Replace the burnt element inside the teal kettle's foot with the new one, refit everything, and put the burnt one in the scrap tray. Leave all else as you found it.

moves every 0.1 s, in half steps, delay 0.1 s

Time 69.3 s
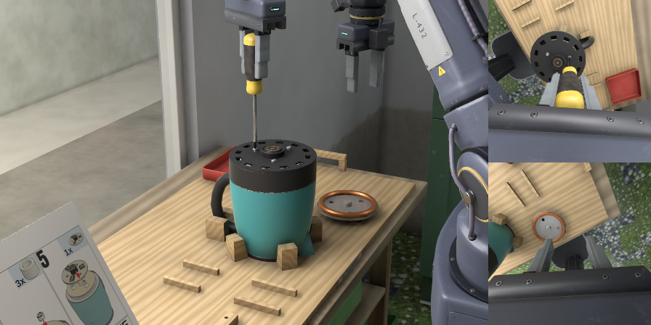C522 R555607598500600500581500559050e607509555 L500585548499600499427500568029e547521486

L501508499500382500500
L501508499499390499500
L501508499500430500500
L503508497500472500500
hold
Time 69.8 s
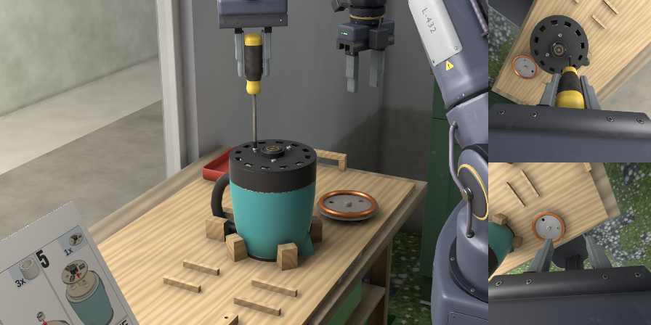C522 R555607598500600500581500559050e607509555 L500585548500600498400500491029e550521489

L501508499
hold
L501506499
L503492497
L503478497500506500500
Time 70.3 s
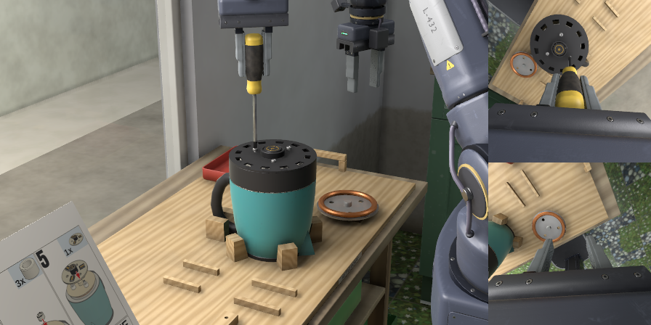C522 R555607598500600500581500559050e607509555 L500585549500600498400500490029e550521490

L503476497500546500500
L503490497500590500500
L503500497501614499500
L503500497501618499500
L501500496500616500500
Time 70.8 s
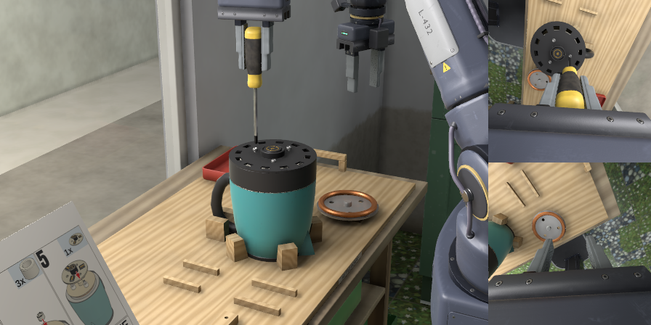C522 R555607598500600500581500559050e608509555 L500583549500600498410501544029e548521487

L501500496500616500500
L503500497500620500500
L501500496500614500500
L501498496500616500500
L500498497500618500500
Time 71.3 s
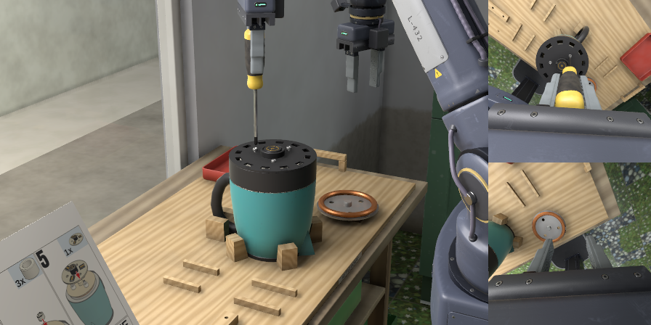C522 R555607598500600500581500559050e608509555 L501583548498600499509501600029e542520481

L500500497500618500500
L501500496500616500500
L501500496500618500500
L500500497500616500500
L501500499500616500500
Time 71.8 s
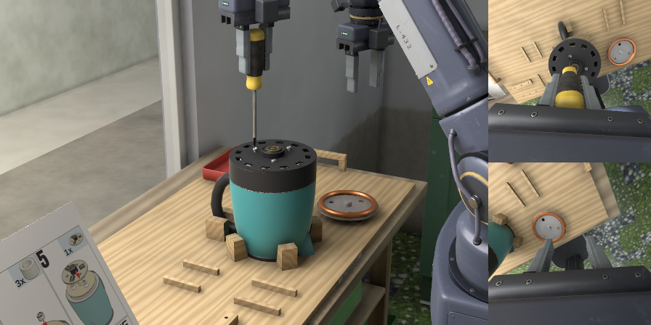C522 R555607598500600500581500559050e608509555 L500583548498600501588501547029e537521477

L501500499500616500500
L501500499500616500500
L500500497500618500500
L500500497500618500500
L500500500500618500500
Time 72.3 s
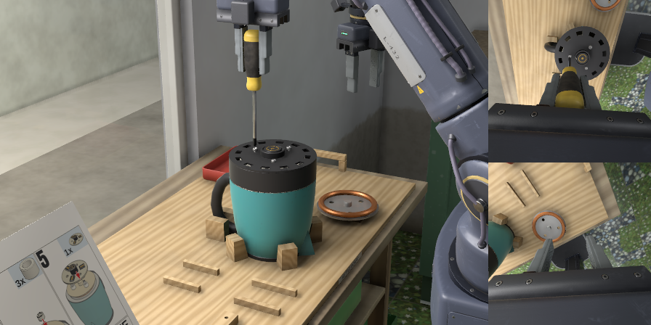C522 R555607598500600500581500559050e608509555 L500584548501600502583500444029e531524475

L501500501500616500500
L501502499500608500500
L503510497500568500500
L503516497500518500500
L501512499500456500500
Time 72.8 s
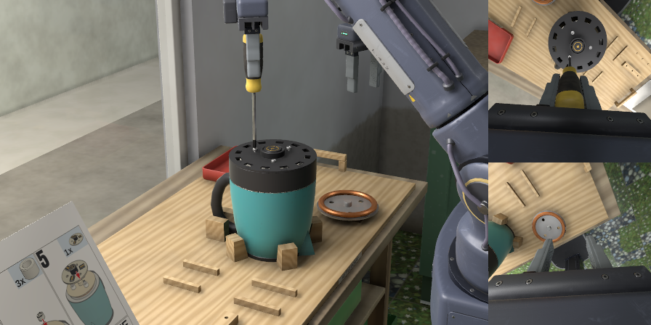C522 R555607598500600500581500559050e608509555 L500585548502600500502500400029e526527474

L500510497500406500500
L500510497499386501500
L501510496499380501500
L501510496499380501500
L501510496499380501500
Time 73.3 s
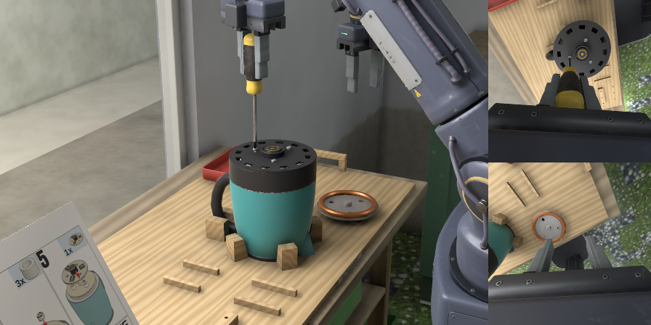C522 R555607598500600500581500559050e607509555 L500585548501600502571500429029e530525475

L501510496499380501500
L501510496499380499500
L501510496499382499500
L503508497499380499500
L503508497497378500500
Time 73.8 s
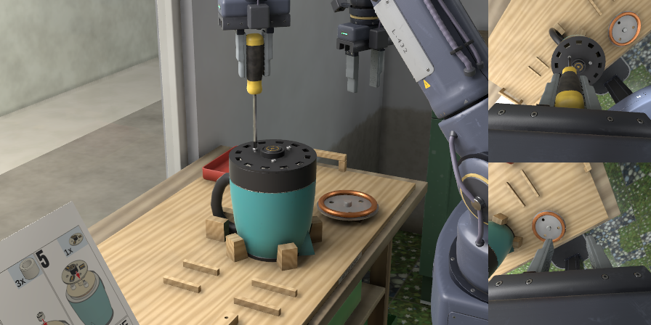C522 R555607598500600500581500559050e607509555 L500585548499600502596500530029e536522477

L503508497499380499500
L503508497499382499500
L503508497499378499500
L503508497499382499500
L503508497499378499500
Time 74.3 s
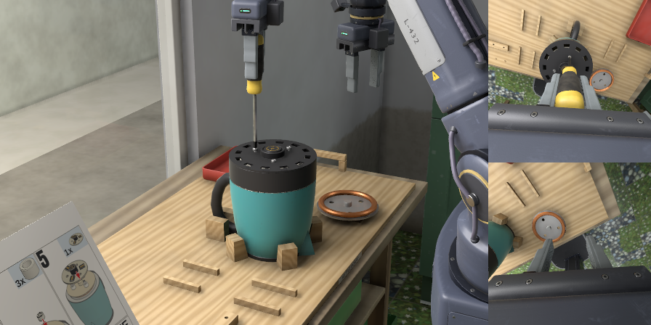C522 R555607598500600500581500559050e607509555 L500585548498600500507500600029e543520482

L504508498499378499500
L503508500499382499500
L501508499501380499500
L501508499501382499500
L501508499500382500500
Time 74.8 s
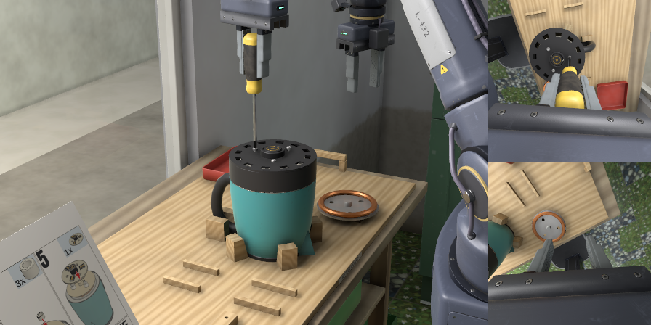C522 R555607598500600500581500559050e607509555 L500585548499600498420500560029e547521486

L501508499500388500500
L501508499500428500500
L501508499500470500500
hold
hold
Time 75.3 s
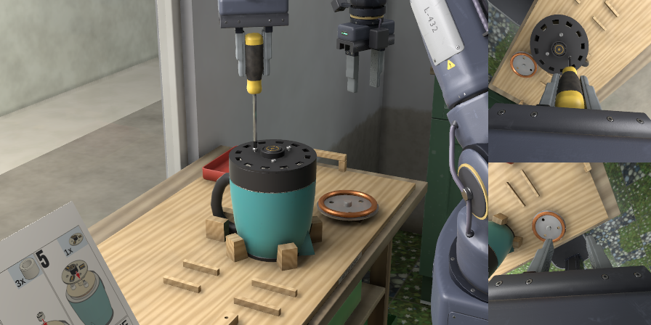C522 R555607598500600500581500559050e607509555 L500585549500600498401500490029e551521490

L501492499
L501476499500506500500
L503476497500546500500
L504490496500592500500
L501500496500612500500
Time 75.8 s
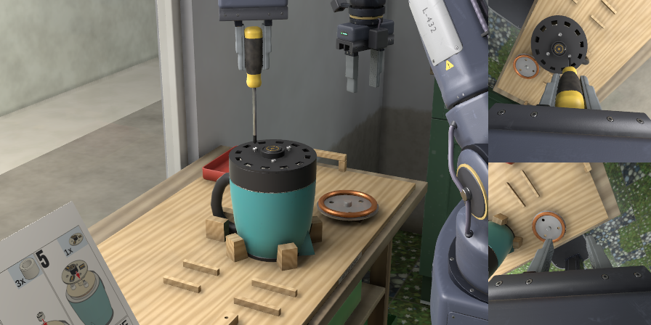C522 R554607599500600500581500559050e607509555 L500582549500600498400500504029e550521489

L503500497501614499500
L503500497501614499500
L501498496500616500500
L501500496500620500500
L501500496500618500500
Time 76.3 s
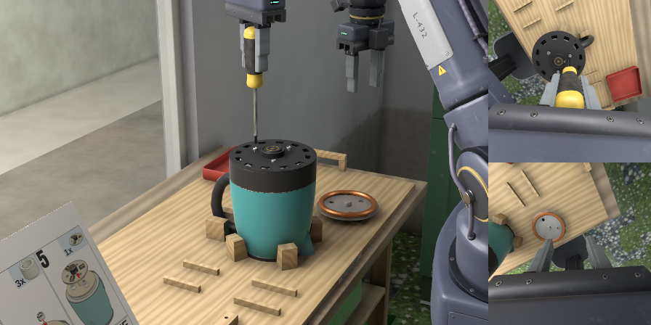C522 R555607598500600500581500559050e608509555 L501582548499600499456501590029e545520484

L501500496500618500500
L501500496500618500500
L500500497500618500500
L500500497500618500500
L500500497500620500500
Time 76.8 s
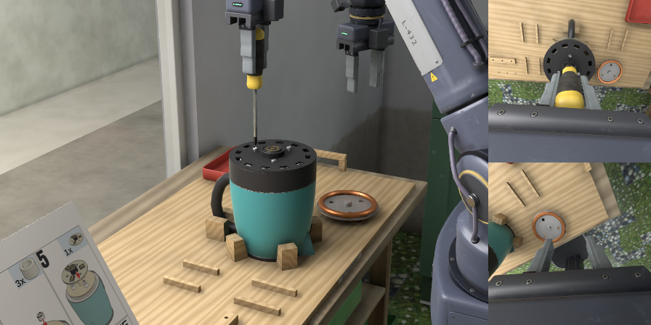C522 R555607598500600500581500559050e608509555 L500583548498600501567501574029e539521478

L501500496500620500500
L501498496500616500500
L501498499500616500500
L500500500500618500500
L500502500500616500500
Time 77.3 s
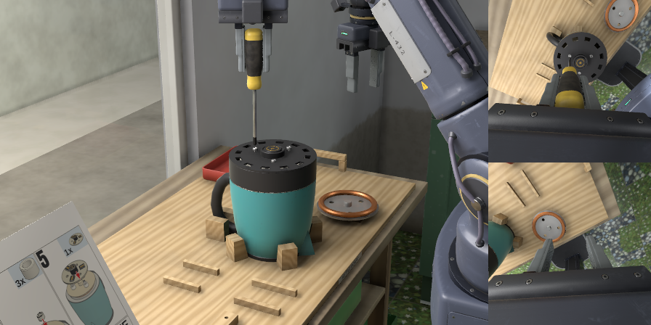C522 R555607598500600500581500559050e608509555 L500583548500600502599500483029e534522476

L501500499500618500500
L501500499500618500500
L501500499500618500500
L501502499500608500500
L501508499501570499500
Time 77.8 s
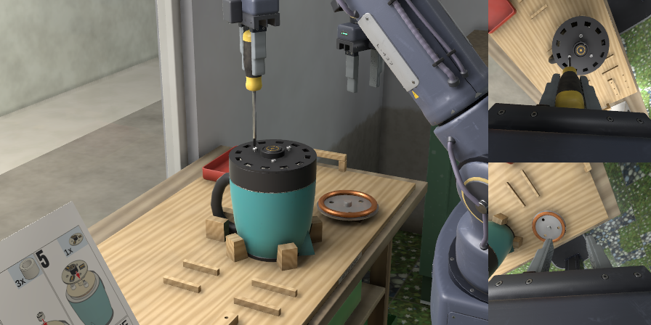C522 R555607598500600500581500559050e608509555 L500584548502600500532500405029e528526475

L500516497501516499500
L503512497500456500500
L503508497499408501500
L503508497499386501500
L501508496500382500500
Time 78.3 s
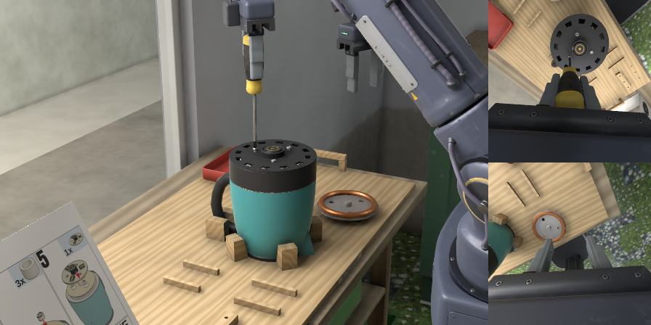C522 R555607598500600500581500559050e607509555 L500585548501600501534501406029e528526475

L501508496500382500500
L501508496499382499500
L503508497497380500500
L503508497497380500500
L503508497499378499500
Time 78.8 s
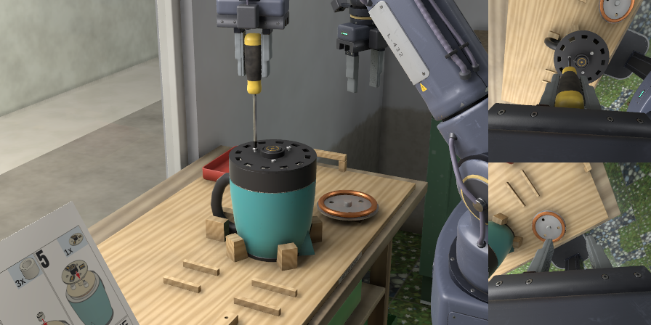C522 R555607598500600500581500559050e607509555 L500585548500600502599500486029e534523476

L501510496499378499500
L503510497499378499500
L503510497499380499500
L503510497499382499500
L504510498499382499500
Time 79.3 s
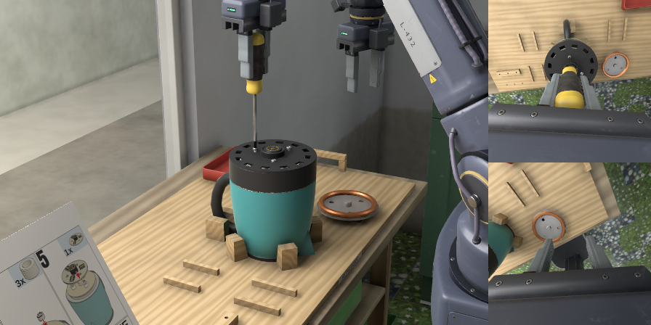C522 R555607598500600500581500559050e607509555 L500585548498600501557500582029e540521479

L504510498499380499500
L503510500499380499500
L501510499500380500500
L501510499500380500500
L501510499501380499500
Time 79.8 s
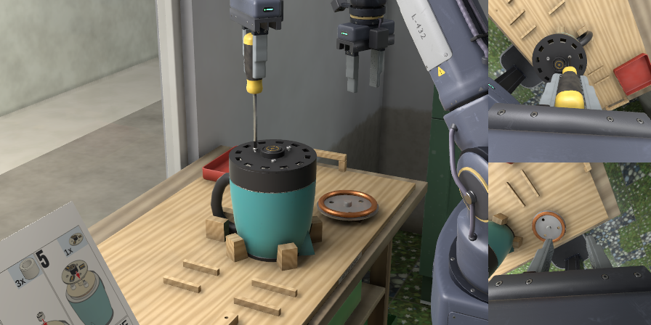C522 R555607598500600500581500559050e607509555 L500585548498600499453500589029e546520484

L501510499500380500500
L501510499500382500500
L501510499499388499500
L501510499499430499500
L501510499500472500500
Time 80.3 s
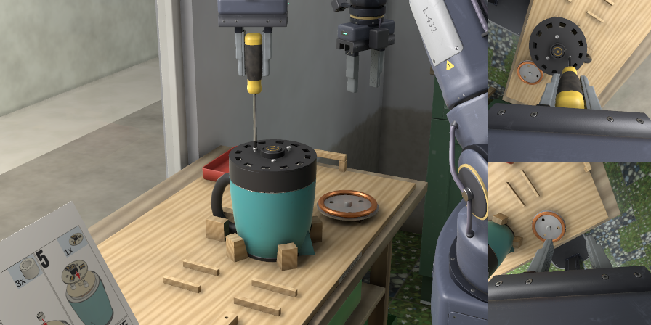C522 R555607598500600500581500559050e607509555 L500585549500600498400500495029e551522490

hold
hold
L500492497
L501476496500506500500
L503472497500542500500
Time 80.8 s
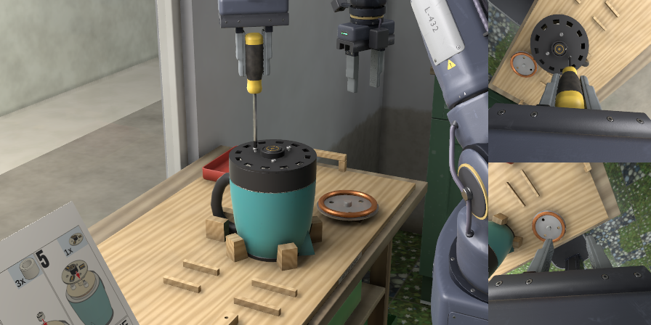C522 R554607599500600500581500559050e607509555 L500584549501600498400500490029e551521490

L504482496500584500500
L504492493500602500500
L505496491501608499500
L507498490501606499500
L507498487500606500500
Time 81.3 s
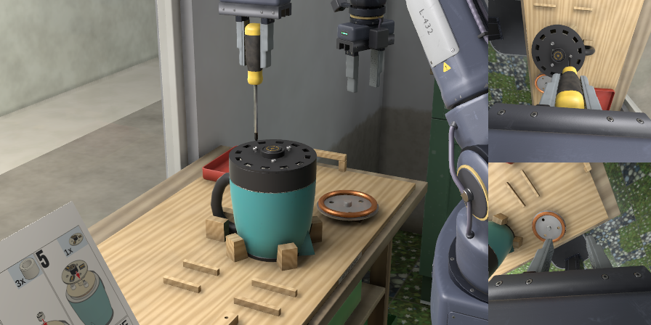C522 R555607598500600500581500559050e608509555 L501581548499600498418501558029e548520486

L509498484500608500500
L511498483500608500500
L511498483500606500500
L509498481500610500500
L509498481500606500500
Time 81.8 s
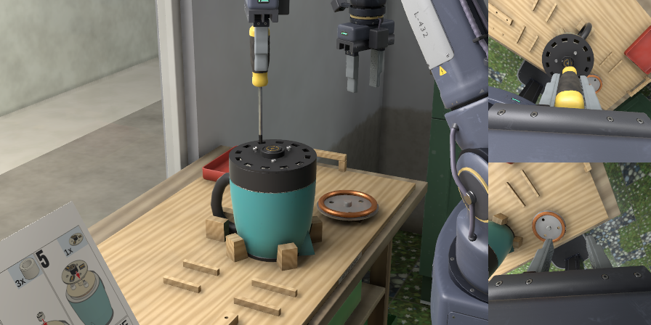C522 R555607598500600500581500559050e608509555 L503581544498600499505501600029e545517478

L511500480500606500500
L511498480500606500500
L511498480500608500500
L509498481500608500500
L509498484500606500500
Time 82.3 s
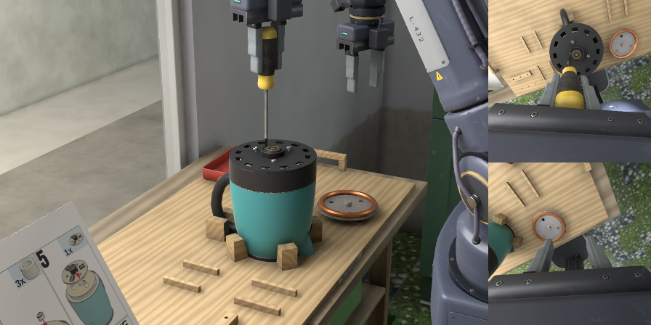C522 R555607598500600500581500559050e607509555 L505581540499600501587501550029e541516469

L508498486500604500500
L508498486500606500500
L507498487500608500500
L507500490500606500500
L505500494500608500500
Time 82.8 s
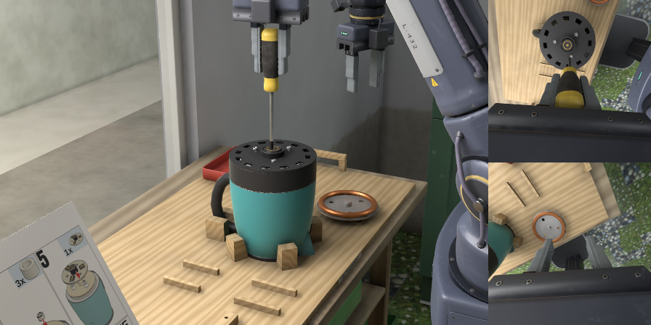C522 R555607598500600500581500559050e607509555 L507581536500600502589500454029e537516463

L504500496500610500500
L503504497500606500500
L500508497500598500500
L501506499500562500500
L501500499501522501500
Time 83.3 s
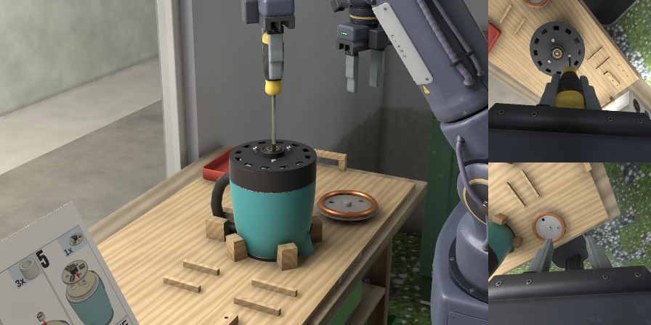C522 R555607598500600500581500559050e607509555 L508582535502600500510500401029e532519461

L501498499
L501498499500500500500
hold
hold
L501504499
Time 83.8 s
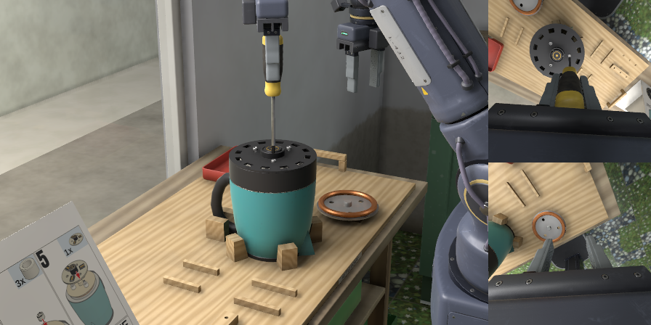C522 R555607598500600500581500559050e607509555 L507582536502600500500500400029e531519461

L504512498
L503522497
L503526497500492500500
L501518499500452500500
L500514497500408500500
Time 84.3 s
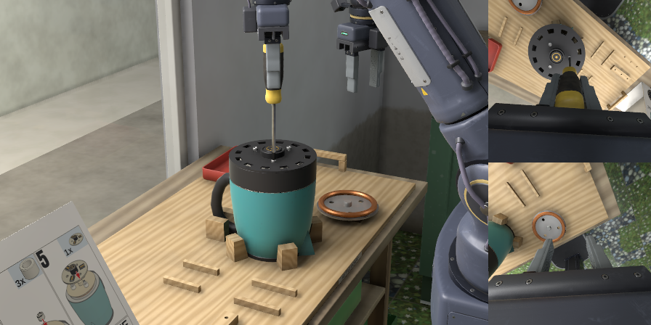C522 R555606598500600500581500559050e607509555 L508586536501600501507500400029e532519461

L500514497500386500500
L501514499500384500500
L503514497500382500500
L503514497500382500500
L503512497500380500500
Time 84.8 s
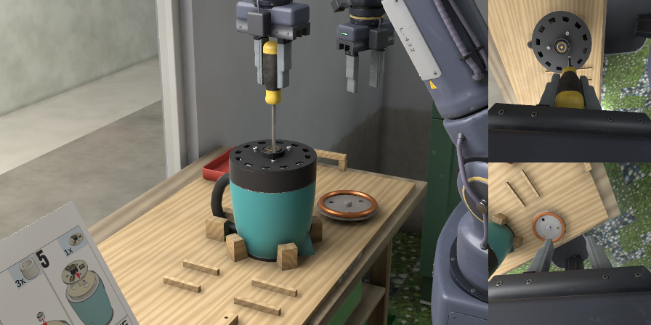C522 R555607598500600500581500559050e607509555 L508586536501600502584500446029e536517462

L503512497499380499500
L503512497499382499500
L503512497499382499500
L503510497499384499500
L504510498499384499500
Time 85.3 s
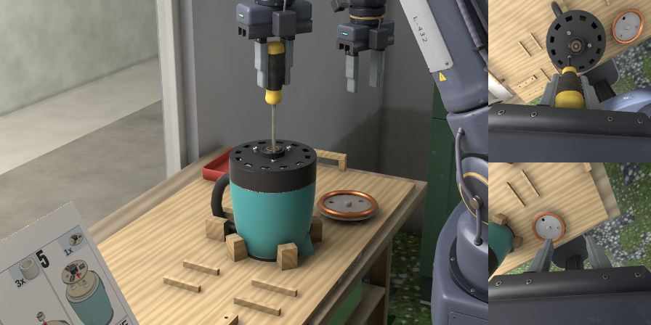C522 R555607598500600500581500559050e607509555 L508586536499600502586500551029e542514465

L504510498499380499500
L504510498500380500500
L504510498500380500500
L503510500499380499500
L501510499500380497500
